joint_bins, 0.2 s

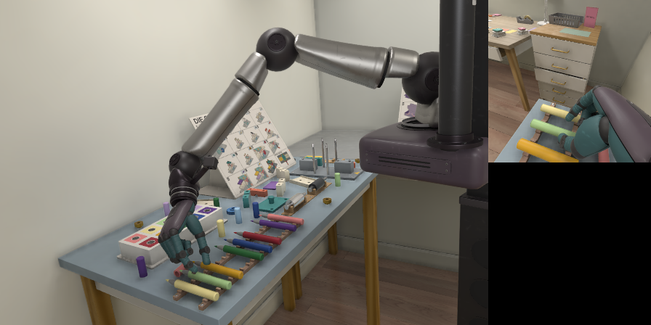R joints -42 73 20 65 40 53 -76, 261 540 50, -52 -11 -85, -29 96 5, 11, tips 15 28 124, 15 66 126, 7 43 74, -10 40 66, -21 39 60. Torso joints 734. Base. Camera -356 853 420, 78 -58 -25, -61 -78 -11

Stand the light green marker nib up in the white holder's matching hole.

128 130 128 127 128 128 127 29 128 128 128 128 128 128 128 128 128 128 128 128 128 128 128 128 128 128 128
